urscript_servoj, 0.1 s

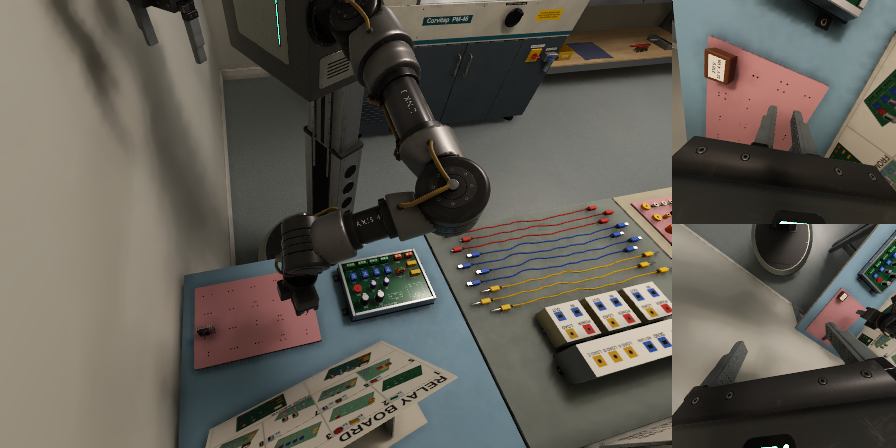R joints 161 -12 -126 107 -14 52 -156, 355 61 513, 0 0 -100, -34 94 0, 110. L joints 54 69 -81 107 -65 -20 103, 398 454 89, 8 -3 -100, 33 94 0, 21. Torso joints 922. Camera 560 717 813, -43 -42 -80, -74 67 5
servoj([2.8067, -0.2116, -2.1993, 1.8611, -0.2446, 0.9000, -2.7312]) # right
rq_move(0) # right
servoj([0.9465, 1.2044, -1.4076, 1.8716, -1.1319, -0.3461, 1.7944]) # left
rq_move(206) # left
set_torso([0.922])

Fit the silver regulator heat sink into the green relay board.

servoj([1.0094, 1.0612, -1.3898, 1.7434, -1.2151, -0.3289, 1.7821]) # left
